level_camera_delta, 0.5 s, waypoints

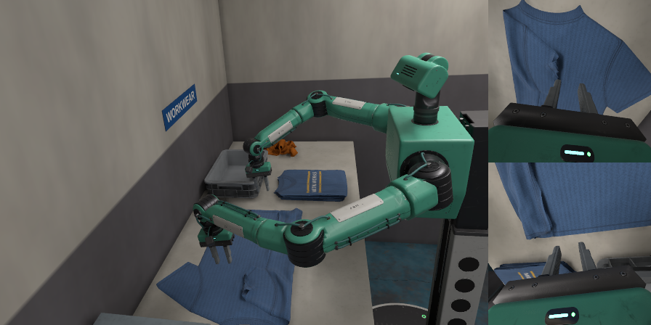R 9 881 1568, 14 99 -3, -97 14 20, 34. L -148 865 1066, 14 99 -3, -97 14 19, 33. Base. Camera 1016, -4 43 90, 100 9 0

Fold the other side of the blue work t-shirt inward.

R489476497504500516500 L489470491503500515503 B500500500
